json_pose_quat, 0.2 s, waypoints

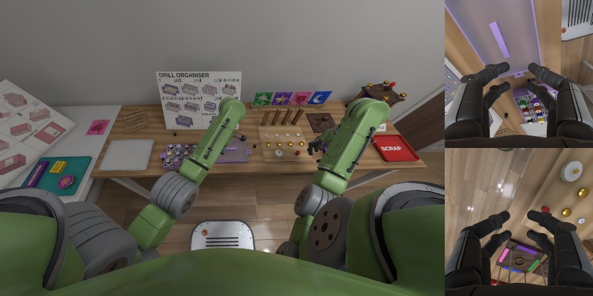R 408 -424 119, 0 0 -100, 88 48 0, 26, tips 18 -21 146, 18 21 147, -18 21 147, -18 -21 147. L 478 0 84, 5 15 -99, -95 30 0, 28, tips 18 22 147, 18 -22 147, -18 -22 147, -18 22 147. Base. Camera 101 -3 685, 52 -1 -85, -2 -100 0
{"right": {"position": [0.408, -0.424, 0.119], "rotation": [0.000, -0.508, -0.861, 0.000], "gripper": 0.026, "thumb": [0.018, -0.021, 0.146], "index": [0.018, 0.021, 0.147], "middle": [-0.018, 0.021, 0.147], "ring": [-0.018, -0.021, 0.147]}, "left": {"position": [0.478, 0.000, 0.084], "rotation": [0.067, -0.588, 0.804, 0.047], "gripper": 0.028, "thumb": [0.018, 0.022, 0.147], "index": [0.018, -0.022, 0.147], "middle": [-0.018, -0.022, 0.147], "ring": [-0.018, 0.022, 0.147]}, "base": [0.000, 0.000, 0.000]}

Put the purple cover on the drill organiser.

{"right": {"position": [0.408, -0.425, 0.118], "thumb": [0.018, -0.021, 0.147], "index": [0.018, 0.022, 0.147], "middle": [-0.018, 0.022, 0.147]}, "left": {"position": [0.491, -0.039, 0.078], "rotation": [0.019, -0.673, 0.740, 0.013], "thumb": [0.019, 0.022, 0.147], "index": [0.018, -0.023, 0.147]}}
